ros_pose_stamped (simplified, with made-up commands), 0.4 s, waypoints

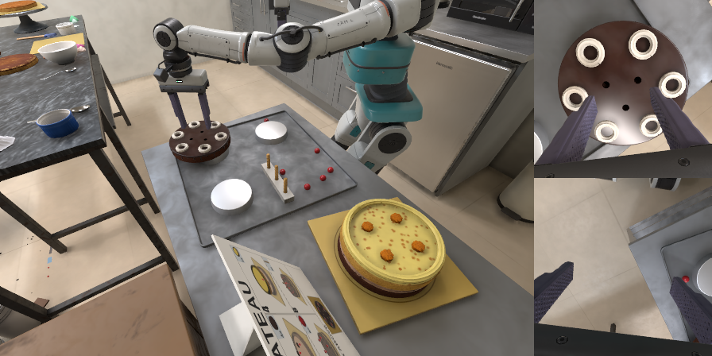R 372 -15 218, 0 0 -100, 0 100 0, 128. L 635 321 104, 0 0 -100, 100 -2 0, 70. Base. Camera 332 985 545, 9 -70 -71, -100 -8 -5
right_pose: {position: {x: 0.3725, y: -0.0154, z: 0.2179}, orientation: {x: 0.000, y: -1.000, z: 0.000, w: 0.000}}
right_gripper: {position: 0.1280}
left_pose: {position: {x: 0.6354, y: 0.3209, z: 0.1041}, orientation: {x: 0.716, y: 0.699, z: 0.000, w: 0.001}}
left_gripper: {position: 0.0705}
base: {forward: 0.0000, left: 0.0000, turn_left: 0.000}

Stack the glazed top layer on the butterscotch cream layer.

right_pose: {position: {x: 0.3722, y: -0.0150, z: 0.2179}, orientation: {x: 0.000, y: -1.000, z: 0.000, w: 0.000}}
left_pose: {position: {x: 0.6354, y: 0.3209, z: 0.0741}, orientation: {x: 0.711, y: 0.703, z: 0.001, w: 0.001}}
base: {forward: -0.0001, left: 0.0000, turn_left: 0.000}
